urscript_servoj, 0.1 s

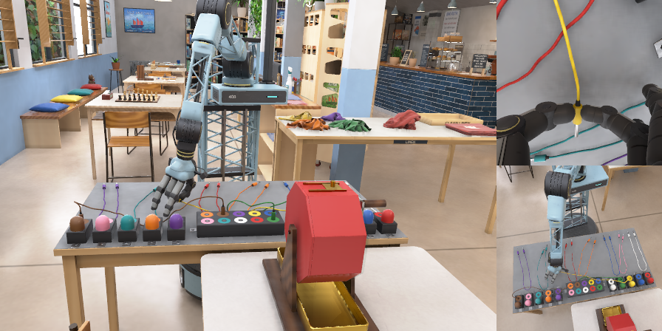R joints 28 61 -2 95 -17 28 33, 627 -378 35, -11 -13 -98, 68 -73 2, 6, tips 0 -18 157, 30 99 175, 0 12 160, -30 95 176. Torso joints 641. Base. Camera 1984 -549 614, -91 29 -31, 30 95 4
servoj([0.4867, 1.0582, -0.0434, 1.6516, -0.2881, 0.4833, 0.5701])
rq_move(245)
set_thumb([0.000, -0.018, 0.157])
set_index([0.030, 0.099, 0.175])
set_middle([0.000, 0.012, 0.160])
set_ring([-0.030, 0.095, 0.176])
set_torso([0.641])
set_base([0.000, 0.000, 0.0000])

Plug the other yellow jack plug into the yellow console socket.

servoj([0.4299, 1.0053, -0.0852, 1.7285, -0.2612, 0.4017, 0.6596])
rq_move(255)
set_thumb([0.000, -0.014, 0.156])
set_index([0.030, 0.096, 0.176])
set_middle([0.000, 0.007, 0.158])
set_base([0.000, 0.000, 0.0001])
